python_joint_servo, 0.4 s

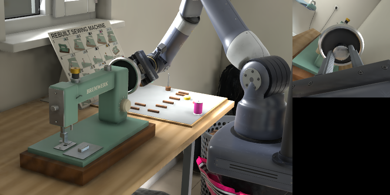R joints 24 54 88 71 104 163, 484 34 185, 1 100 -1, 61 0 79, 37. Torso joints 513. Base. Camera -222 1313 558, 43 -85 -29, -89 -46 4
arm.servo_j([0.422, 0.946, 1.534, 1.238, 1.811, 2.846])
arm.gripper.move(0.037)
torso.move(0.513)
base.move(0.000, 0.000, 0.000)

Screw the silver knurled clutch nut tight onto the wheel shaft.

arm.servo_j([0.421, 0.944, 1.537, 1.239, 1.811, 2.846])
arm.gripper.move(0.052)
